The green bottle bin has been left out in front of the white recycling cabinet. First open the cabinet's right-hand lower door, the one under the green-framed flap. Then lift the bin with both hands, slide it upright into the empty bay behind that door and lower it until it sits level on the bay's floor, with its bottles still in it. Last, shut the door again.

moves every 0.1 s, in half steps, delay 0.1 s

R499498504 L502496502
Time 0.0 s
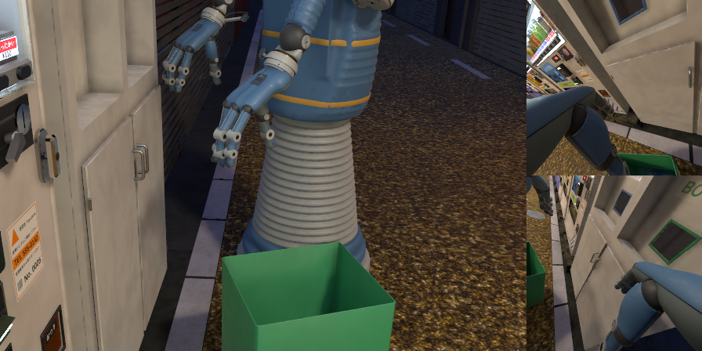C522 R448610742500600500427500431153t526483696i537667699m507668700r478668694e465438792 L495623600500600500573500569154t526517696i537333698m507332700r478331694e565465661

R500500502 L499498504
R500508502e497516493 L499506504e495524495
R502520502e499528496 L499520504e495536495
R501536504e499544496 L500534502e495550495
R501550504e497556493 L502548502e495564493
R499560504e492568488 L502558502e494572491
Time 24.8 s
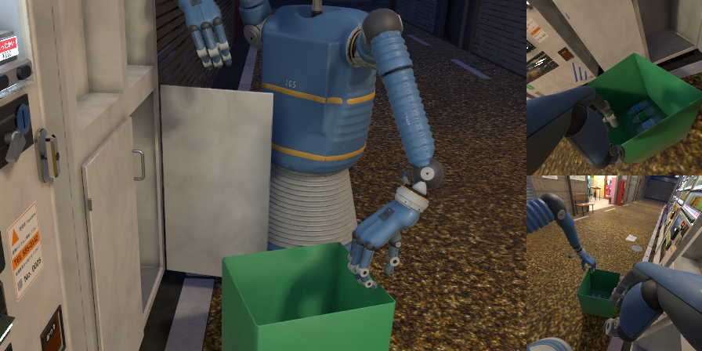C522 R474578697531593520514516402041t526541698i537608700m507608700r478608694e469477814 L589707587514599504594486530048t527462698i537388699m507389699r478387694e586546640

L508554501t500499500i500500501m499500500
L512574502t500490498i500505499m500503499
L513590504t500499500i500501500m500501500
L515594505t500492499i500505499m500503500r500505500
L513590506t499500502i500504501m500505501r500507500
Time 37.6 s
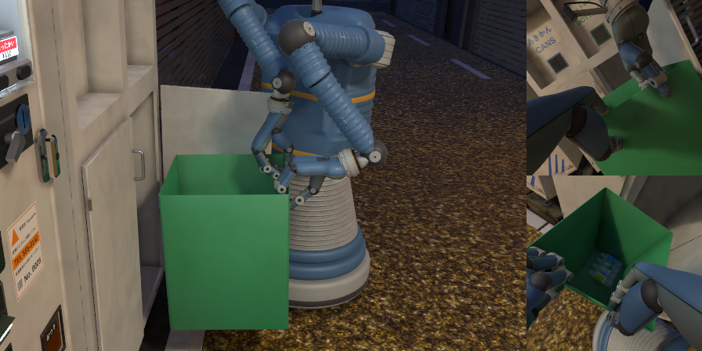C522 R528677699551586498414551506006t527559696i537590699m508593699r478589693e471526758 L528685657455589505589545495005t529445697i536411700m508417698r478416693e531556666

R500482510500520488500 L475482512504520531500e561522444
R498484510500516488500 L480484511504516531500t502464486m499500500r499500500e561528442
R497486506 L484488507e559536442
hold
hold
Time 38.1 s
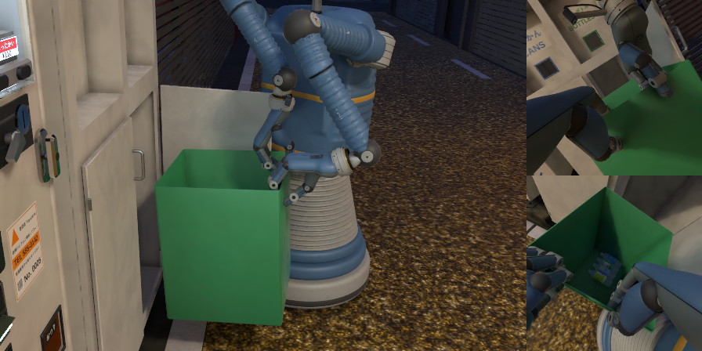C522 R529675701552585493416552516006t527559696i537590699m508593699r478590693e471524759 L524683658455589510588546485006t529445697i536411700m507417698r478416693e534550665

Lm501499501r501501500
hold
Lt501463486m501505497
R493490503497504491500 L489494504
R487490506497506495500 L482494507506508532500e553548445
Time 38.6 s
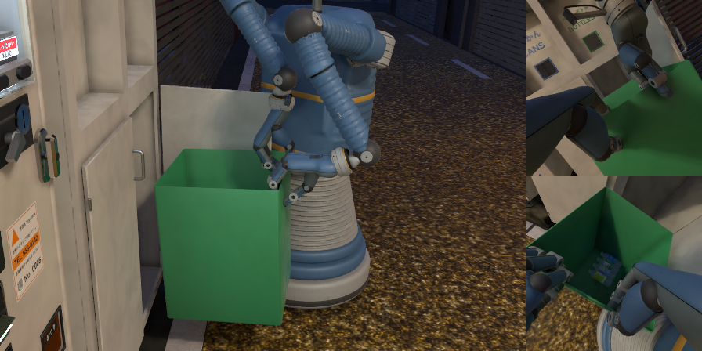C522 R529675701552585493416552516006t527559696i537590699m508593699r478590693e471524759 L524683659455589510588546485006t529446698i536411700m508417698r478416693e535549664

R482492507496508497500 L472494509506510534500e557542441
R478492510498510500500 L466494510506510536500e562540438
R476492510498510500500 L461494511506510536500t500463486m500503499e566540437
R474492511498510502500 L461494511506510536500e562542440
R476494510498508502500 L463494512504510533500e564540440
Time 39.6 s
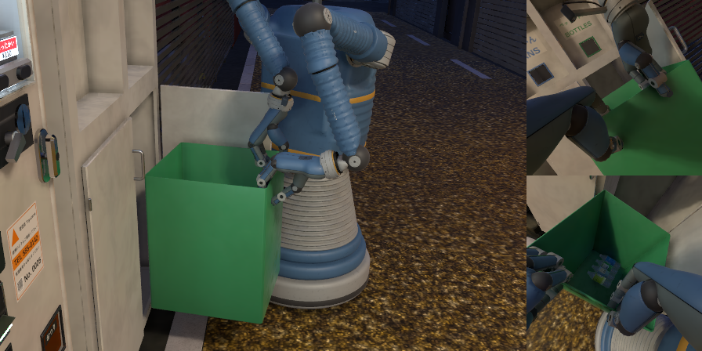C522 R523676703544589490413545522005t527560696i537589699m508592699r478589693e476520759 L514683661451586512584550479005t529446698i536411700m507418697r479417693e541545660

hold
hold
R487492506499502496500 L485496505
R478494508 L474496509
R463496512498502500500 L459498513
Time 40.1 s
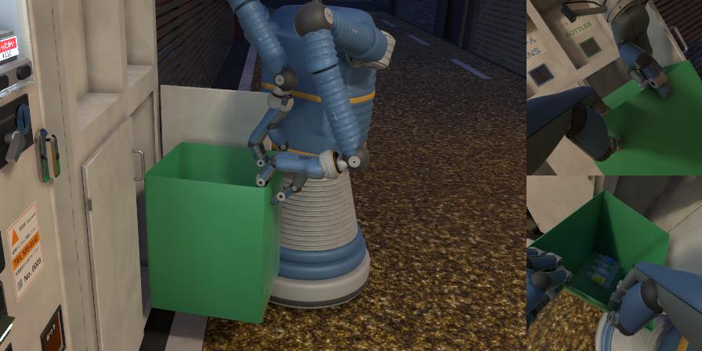C522 R522676703543590489413544522004t527560696i537589699m508592699r478589693e477520759 L514683661451586512584550479005t529446698i536411700m507418697r479417693e541545660

R452498516498502500500 L448500517t498462486r499500500
R440498518499502504500 L436502519505506527500
R429500520501502506500e470500511 L423504523
R419500522502500511500e472500511 L413504523
R413502523504500513500t500523492i499484493m500492496r501495498e472500509 L406506524
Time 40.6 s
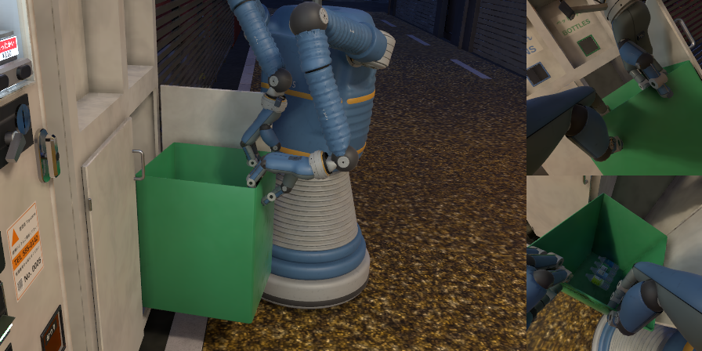C522 R514678705539591490411540523003t527561696i537588698m508591699r478589693e476518760 L505685663451586513584550479005t529446698i536411700m507418697r478416693e538545663

R410502524503500515500e478500508 L404506525t498463485m500501499r501504499
R408502524503500515500t500524492i499484493m500493497e464508508 L406506526505502527500
R410502524503500515500e450516509 L406506526
R410504526503498515500i500484494e452518508 L408506526504500525500
R410504526503498517500t501524491e454518508 L410504526504498525500
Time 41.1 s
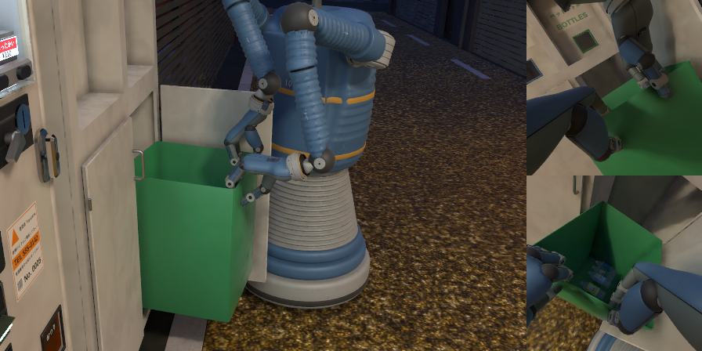C522 R497680709530595492408531523001t527561696i536587698m507589698r479588693e473518761 L488688667450586513583551479005t528446697i536412699m507418697r478418693e531546668

R409504528505496517500e448522509 L412504527
R410502526505496517500t501525491i499483494m500493498e450522509 L414504527502496525500t497462486i500518494
R410502526505496517500e462516507 L412504527
R408502526503496517500e477510506 L412504527502496523500
R410502526503496517500t501527490i499482493m501493497e466514508 L412502527
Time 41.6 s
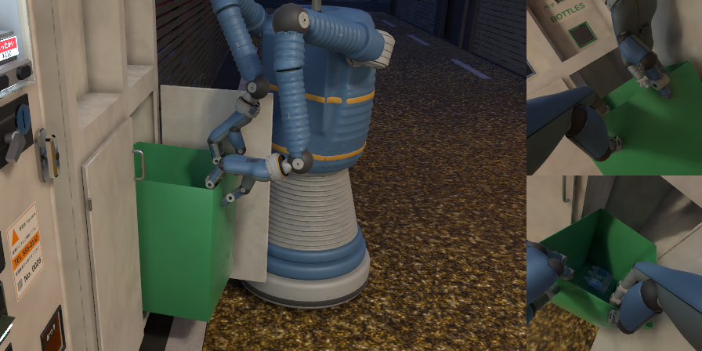C522 R479683714520598496404520521000t527561697i537586699m507588698r479587692e465521763 L472690672449586512583552482004t528446698i537413699m507418697r478418693e526547673

R408500526503496517500e447522515 L412500527502496523500
R408498526503496515500e446520517 L412498525
R406496526501498514500e454514518 L412496525502496525500
R404494523502498513500 L413496523502496525500
R406494524502498513500 L413494523502496525500
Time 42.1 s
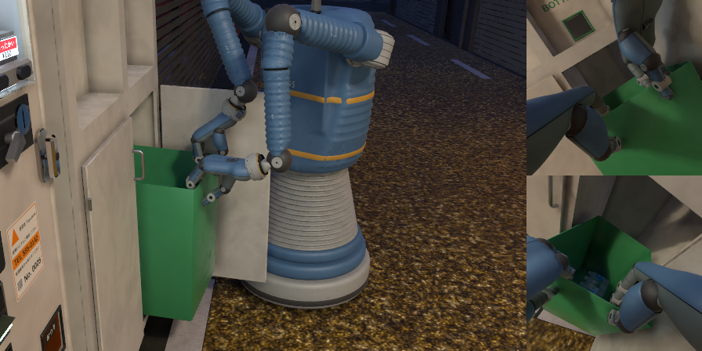C522 R462684718510599498402510518000t527562697i537585699m507587698r479587692e458523765 L455692676449586510584552485004t528445698i537413699m507418697r478418693e521548679

R405494521502498513500 L413494523500496522500
R405494521502498513500e473504513 L413494521500496522500
R405494521502498513500e471508513 L411494520
R405492521504498513500e471508513 L413494521500496522500
R405492521504498513500e474510511 L411494520
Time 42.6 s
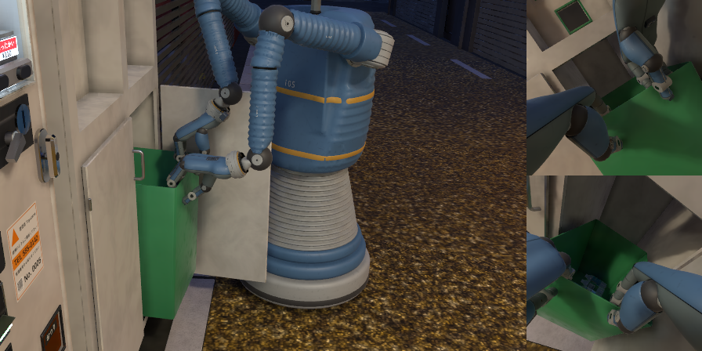C522 R444685721503600499401504516000t527562697i537585699m507587698r479588693e454523768 L439693679449586507585552488004t528445698i537413699m507417697r478417693e516550684

R405492519502500513500 L413494519500496522500
R403492519502500513500 L412494517500496522500
R403494517502500513500 L412494517500496522500t497462485m501501500e492564490
R404492515502500513500 L412494515500496522500e503566472
R404492515501500514500 L410492514e504574468
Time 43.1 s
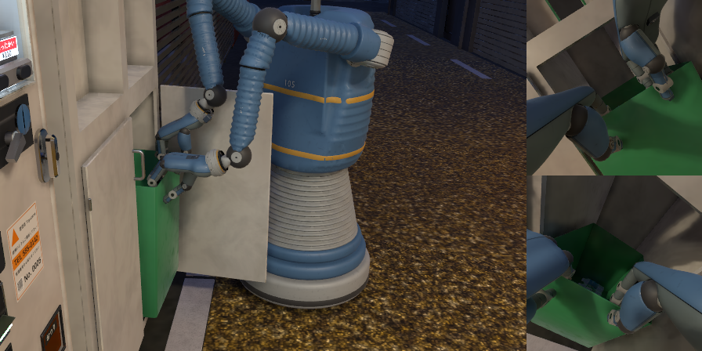C522 R426686725497600500401497514000t527562697i537585699m507587699r479589693e449524770 L422694682449586506586551491004t528445698i537413699m507417697r478417694e512552690

R404492513501500514500 L411492510500498524500
R404492511503500515500 L413492511500498524500
R406492511503500515500e475526504 L415492511500498522500
R419496510e475528502 L427496509498498520500e497572485
R433500510502500511500e478530500 L441502510497498516500e505570474
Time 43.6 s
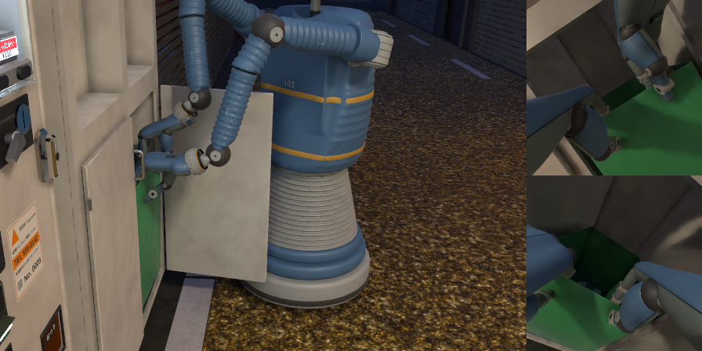C522 R408687726490600501401490513000t526562697i537584699m507587699r479589693e445526772 L405695684449586504586551493004t527445698i537413699m508417698r478417694e510557690

R456506506 L462506505496498513500e507562471
R475508504 L481508503496498511500
R489508502502500502500m500493497r500493497 L494510501496500509500i500515495
R494508501 L498510500497500508500
R494508501 L498512500497502508500
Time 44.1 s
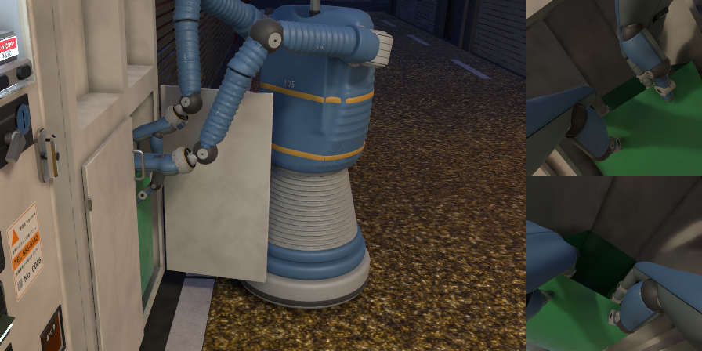C522 R399690727487599501402487512000t526562697i537584699m507588699r478590694e442530772 L398697685454589502588546495003t527445698i537414699m508417698r478417694e510560690

R494510501 L498512500497502508500e505542483
R496510501 L500512500495502507500e509542475
R496508501502502500500 L502508500495500507500i499512496r501505498e511536474
L502504500e508534479
L502502502
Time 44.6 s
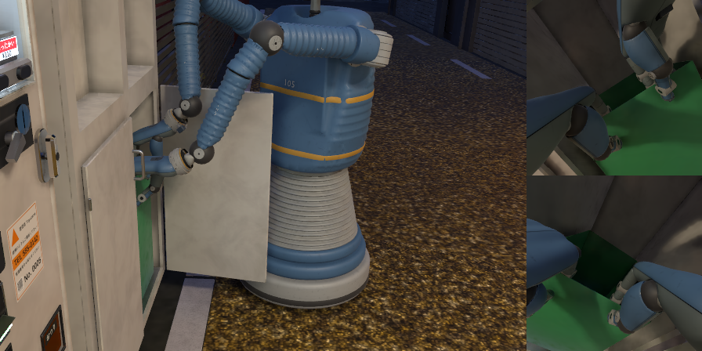C522 R399693727487599501401487511000t526562697i537584699m507587699r478590693e442532771 L397701685458591502591542495001t527443697i538416699m508416698r478416694e511561689

hold
hold
Rt502520493i499487495m500495498r501494498 Lt498473490i499509497r500504498
Rt500507498i500496498m500498499r500498499 Lt499491497i500503499m500501500r500501499
Rt500499500i500501500m500501500r500501500 Lt500501500i500499500m500499500r500499500
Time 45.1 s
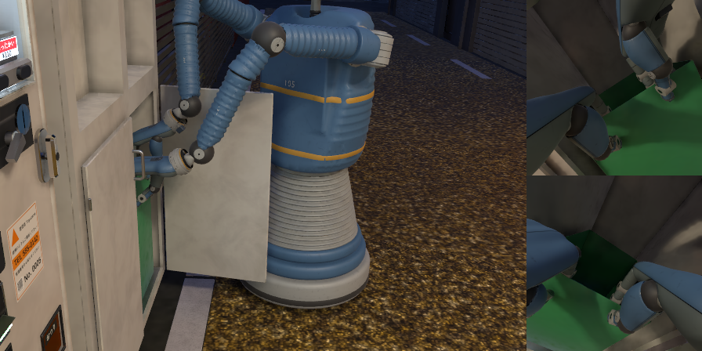C522 R399693727488599502401488511000t526562697i537584699m507588699r478590693e442532771 L397701685458591502591542495001t527443697i537416699m508416698r478416694e511562687

Rt500498500i500502500m500502500r500502500 Lt500502500i500498500m500498500r500498500
R499502504500500502500t500497500i500503500m500504500r500503500 Lt500502500i500497500m500496500r500496500
Rt500497500i500504500m500504500r500504500 Lt500502499i500496500m500495500r500495500
Rt500490500i500512500m500510500r500509500 Lt499506500i500487501m500487501r500485500
Ri500511501r500507500 Lt499506500r500488500
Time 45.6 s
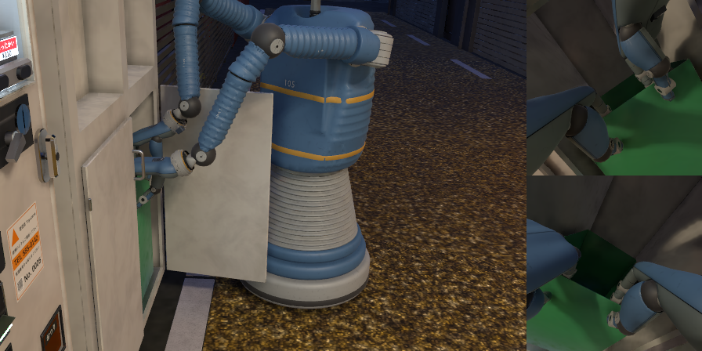C522 R398694728488599502401488512006t526557697i537588699m507591699r478594694e441533771 L397701685455589500589545494010t527448698i537412699m508412698r478412694e511563688

R502496500t500495501i500509501 Lm499491501r500490500
Lt500499500r500497500
Rt501497500i500505500m500505500r500504500 Lt500501500i500496500m499495500r500495500
R504490499504498503500t500495500i500506500r500505500 L504492503500502502500t500502500i500495500m500495500r500495500
R505484497507496507500 L503488507501502504500
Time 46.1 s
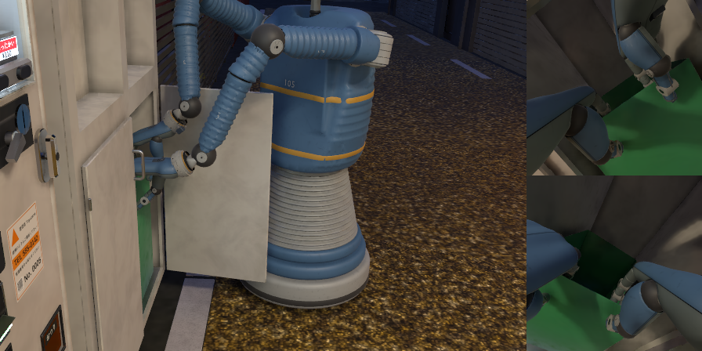C522 R398694728487599501401487512025t526549698i537600700m507601699r478601694e442533771 L397701685454589500589545494027t527453698i537400700m507400699r478399694e511564688

R507478495512492512500 L504484509501504506500m500498500
R510472492516490515500e532508471 L506480509501506508500
R512464490521486520500e527512472 L506476509500508510500
R514456488524482523500e518516479 L508470512502510513500
R519448487526478527500e516518480 L510466514503510515500
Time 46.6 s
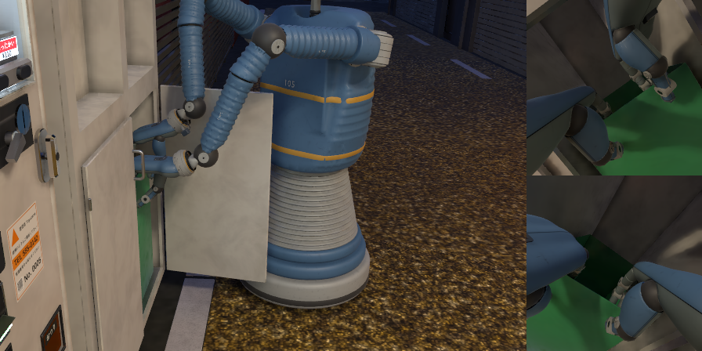C522 R399690727480598508402479505034t526545698i537605700m507604699r478605694e447532767 L397699686451587501587549491034t526455698i537396700m507396699r478394694e512563686

R521444485527476529500e513518482 L512464514503512517500
R527438487527474531500e518516481 L514462515503512519500
R531434487529474532500e515514482 L514460513502512521500
R537428486529472532500e508512489 L518460511504512521500
R543420485529472530500e496510497 L522458512504514521500
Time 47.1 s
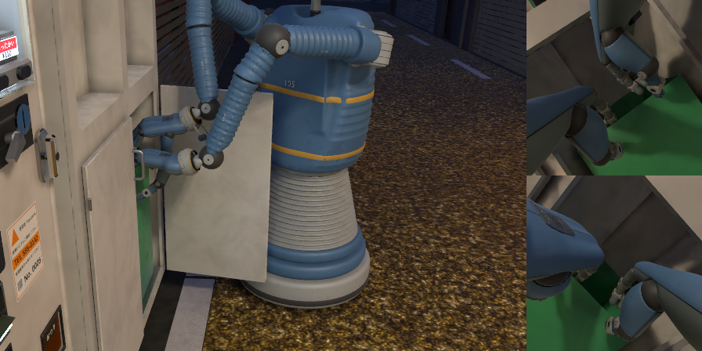C522 R402679725459589520409461485034t526545698i537605700m507604699r478605694e451533764 L399692689442581506580559486034t526455698i537396700m507395699r478394694e515563682

R553408485528472527500e502496500 L527456507506514521500
R565398487528474525500e505482505 L532456502506516521500
R575388487525478519500e510468512 L539458497506514521500
R584386487520486512500e520454514 L545462490507512519500
R589386490516496501500e525440521 L548468484505510517500
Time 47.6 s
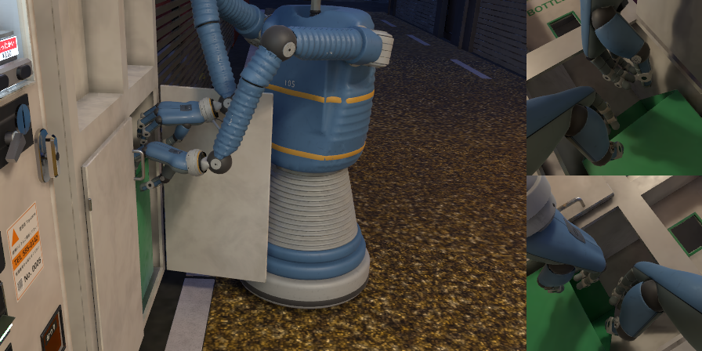C522 R411660722439575525423450460034t526545698i537605700m507604699r478605694e453530764 L403683690431571513569570480034t526455698i537396700m507395699r478394694e519564676

R593388492514506492500e530432524 L549474478506508513500
R599390494509516483500 L550480472504506511500
R600394498506522477500e530428534 L552486469
R602398500501528472500e520434538 L553490465503502505500
R601402504498532467500t501506500i500496500m500497500r500496500e507444542 L552494461502500502500
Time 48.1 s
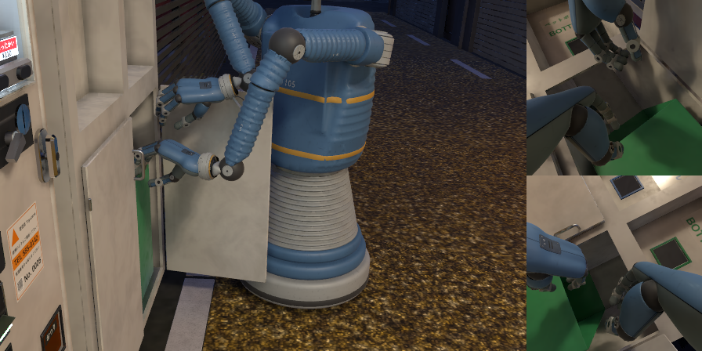C522 R430639721443575533420457459034t526545698i537605700m507604699r478605694e459516769 L413678686425564519561577479034t526455698i537396700m507395699r478394694e525564670

R598408508494534464500m500496500r500495500e490456543 L550496460502500502500
R596414511493536462500t500506500i500495500m500496500r500495500e486462544 L550500458500498500500
R592416519491534462500t500505500i500495500m500496500r500495500e503448549 L551502456500498500500
R595418525491534462500t500504500i500495500m500496500r500495500e504446554 L551502454
R597416538488532463500t500504500i500495500m500496500r500495500e497446560 L550502448500498500500
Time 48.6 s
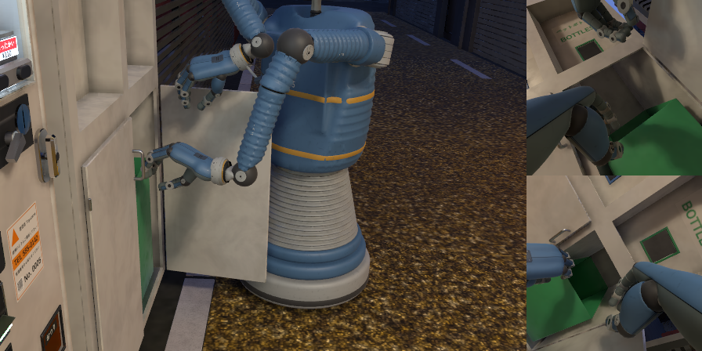C522 R450623723469586540405476479022t527552698i537600700m507600699r478600694e460504779 L423678678424563519560578480034t526455698i537396700m507395699r478394694e531564664

R599418550488528463500t500504500i500495500m500496500r500495500e482454568 L549502444500498500500
R595422570490522468500t500504500i500495500m500496500r500495500e474456577 L548504436
R590428585491516472500t500504500i500495500m500496500r500495500e473456582 L545504433
R583438602493510481500t500504500i500495500m500496500r500495500e476456585 L539502430
R575446615494506487500t499504500i500495500m500496500r500495500e483458584 L536502427
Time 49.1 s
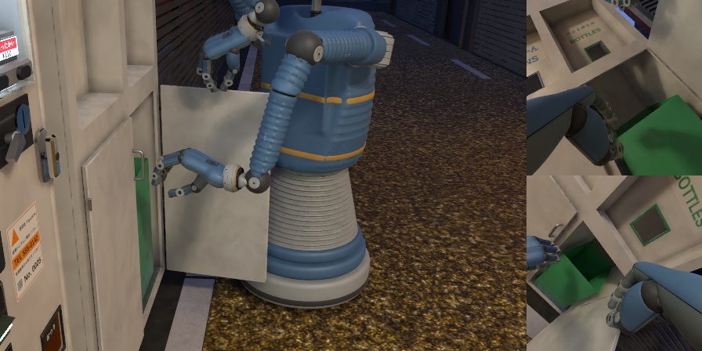C522 R470608733495593535400496497009t527558698i537592700m507593699r478592694e459493794 L433679667424562518560578481034t526455698i537396700m507395699r478394694e537565659

R569458626496504491500t499504500i500495500m500496500r500495500e489460583 L532502426
R566470630497504491500t500505500i500495500m500495500e492464580 L530504422
R561500623499504494500t500505500m500495500e496476558 L530504424
R556534608499504494500t500501500i500499500m501500500e497490528 L527502428500500500500
R541566577t501509497i500494498m500498499e498506489 L523502443
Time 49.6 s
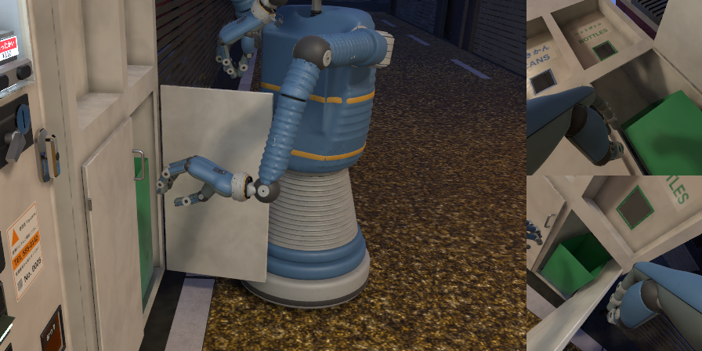C522 R484601756502595530400502499000t526564698i537585700m507586699r478585694e458483812 L439680652424562518559578481034t526455698i537396700m507395699r478394694e542568655

R526584545t501513496i500492497m500497499e495520459 L513500460
R513586519t501515495i499491497m500496499e494528442 L508500479
R505582505503502496500t501507498i499495498m500499500e493534436 L504498489
R503574496t500500499i500498499m500502501e495532438 L503496494
R501568492e496532442 L502494498500498500500
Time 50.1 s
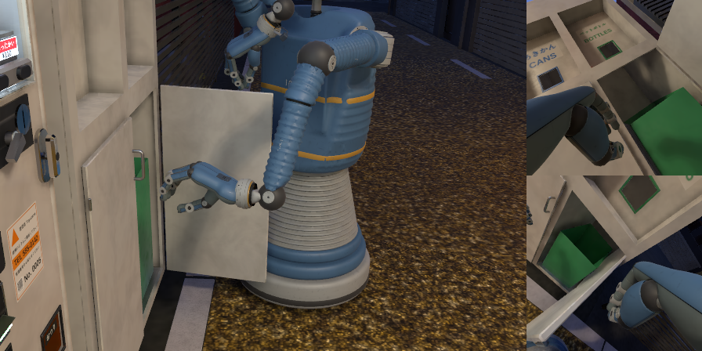C522 R489616765503595530400504500000t526567697i537585700m507583698r478585694e459485806 L442681643424562519559578481034t526455698i537396700m507395699r478394694e545571653

R499558492
R499546492
R499528496
L500496502
hold
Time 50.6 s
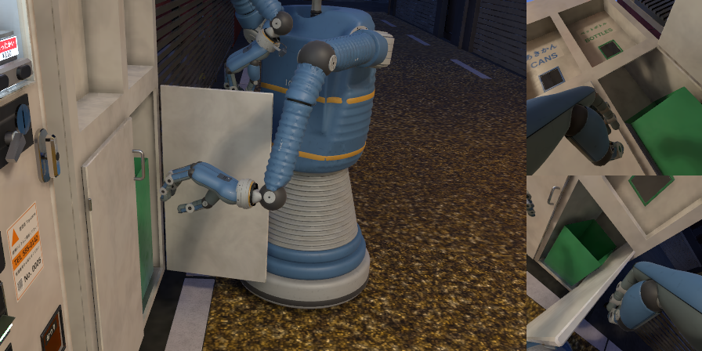C522 R489627763505595530400505501000t526565697i538585700m507585699r478585694e460489797 L443681643424562518560578481034t526455698i537396700m507395699r478394694e545571652

hold
hold
R499498492
R496498479
R486498463500500502500e494516479
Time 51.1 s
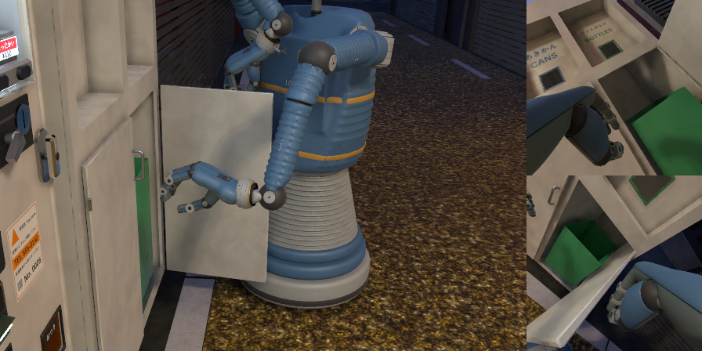C522 R489628763504595530400504501000t526565697i538585700m507585699r478585694e461489797 L443681643424562519560578481034t526455698i537396700m507395699r478394694e545571653

R478498451499500506500e497518473
R468498441499498508500e506522467
R460500428498496512500e511520461
R454500416499496514500e516524454
R450500408499496516500e521528449
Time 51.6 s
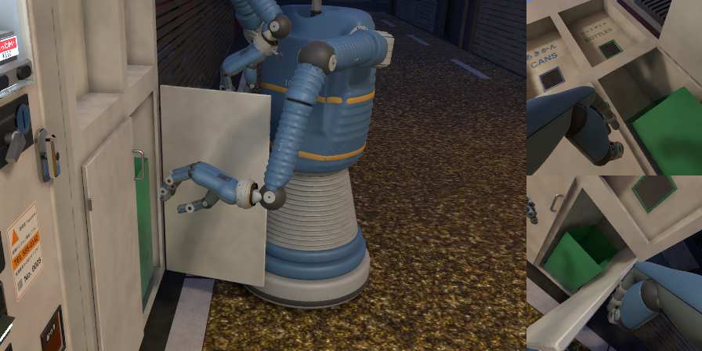C522 R485628753501595530400501500000t526565697i538584700m507585699r478585694e461492792 L443681643424562518560578481034t526455698i537396700m507395699r478394694e545571653

R443500398499496518500e524530445
R440500394497494518500e524532445
R436500391497494518500e524534443
R437500389495494517500e522538445
R433500390495494517500e520540447
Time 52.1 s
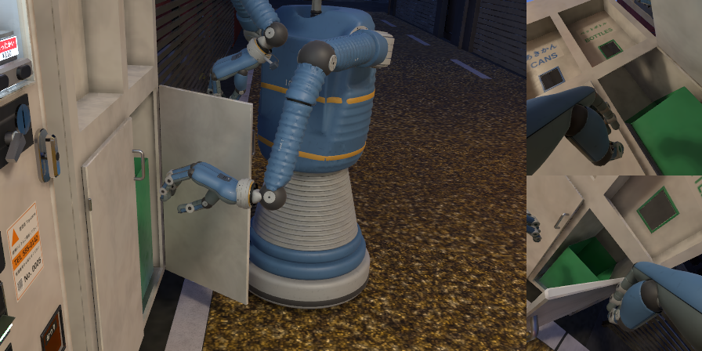C522 R473629733491595531400491498000t526565697i538584700m507585699r478585694e466497782 L443681643424562518560578481034t526455698i537396700m507395699r478394694e545570653

R430498394495494515500e518542448
R426498395495494515500e513544452
R423498399495494515500t501503500e511546453
R418498402496494513500e506550454
R416496405496494513500e502552456
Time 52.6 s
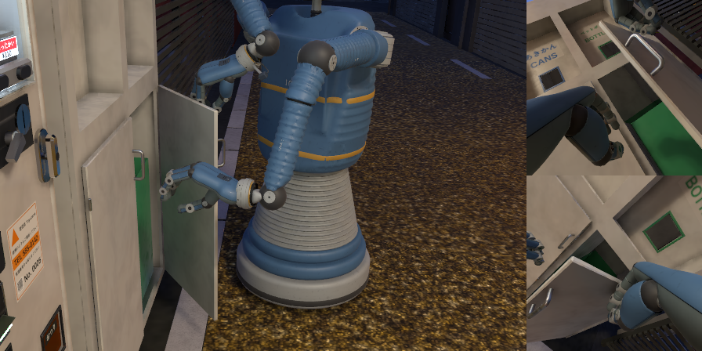C522 R459629711481593531402482495000t526565697i538585700m507585699r478585694e470505773 L443681643424562518560578481034t526455698i537396700m507395699r478394694e545570653

R412496411496496513500e499552459
R411496417494496513500e497552463
R416498426494496511500e483554469
R420496435494494509500e464562473
R430496447497496508500e462560477
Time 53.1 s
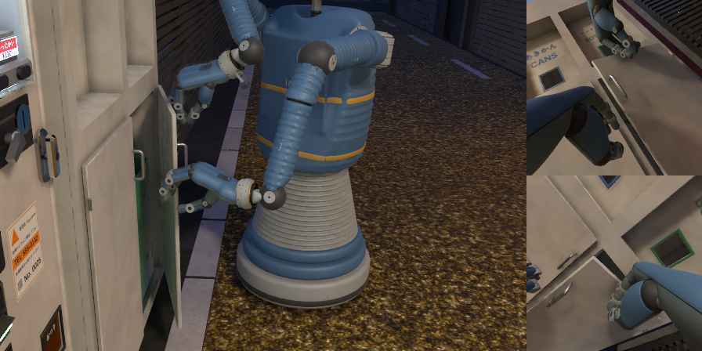C522 R442629693474592530403475493000t526566698i538585700m507585699r478585694e470515765 L443681643424562518560578481034t526455698i537396700m507395699r478394694e545570653

R436498458497496508500e471550481
R445498468e483540483
R452498473495496507500e491532484
R458498476
R462496477
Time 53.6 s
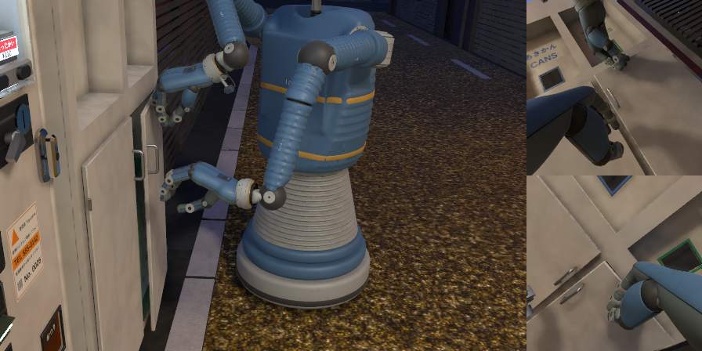C522 R430629683470591530405471492000t526566698i538585700m507585699r478585694e465522762 L443681643424562518560578481034t526455698i537396700m507395699r478394694e545570653

R463496479497498504500
R467496482
R470498486499498504500
R475496489
R481496492t500502499
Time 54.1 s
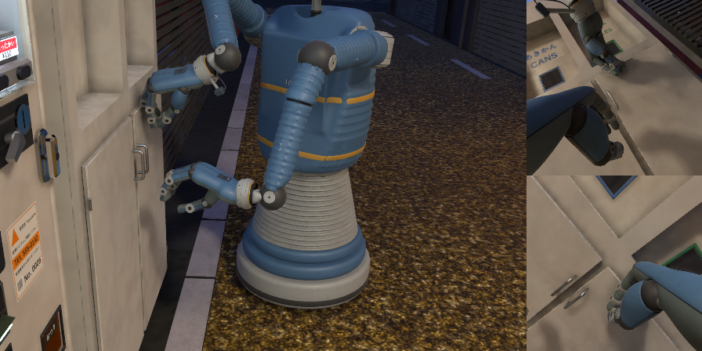C522 R423629679468590529405470491000t526566698i538585700m507585699r478585694e464525761 L443681643424562518560578481034t526455698i537396700m507395699r478394694e545570653

hold
hold
hold
R491498504
hold
